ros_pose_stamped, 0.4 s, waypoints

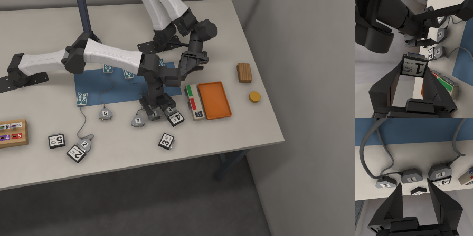R 377 148 831, 50 0 -86, 1 100 0, 62. L 313 265 942, 83 -48 -27, -25 11 -96, 54. Camera 887 -165 1984, -35 30 -89, 39 91 15
right_pose: {position: {x: 0.3775, y: 0.1475, z: 0.8313}, orientation: {x: 0.003, y: 0.965, z: 0.001, w: 0.260}}
right_gripper: {position: 0.0621}
left_pose: {position: {x: 0.3133, y: 0.2647, z: 0.9420}, orientation: {x: -0.411, y: 0.684, z: -0.526, w: 0.293}}
left_gripper: {position: 0.0541}

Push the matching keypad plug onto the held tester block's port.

right_pose: {position: {x: 0.3761, y: 0.1454, z: 0.8151}, orientation: {x: 0.003, y: 0.965, z: 0.005, w: 0.261}}
left_pose: {position: {x: 0.3133, y: 0.2647, z: 0.9420}, orientation: {x: -0.412, y: 0.685, z: -0.526, w: 0.292}}
left_gripper: {position: 0.0441}
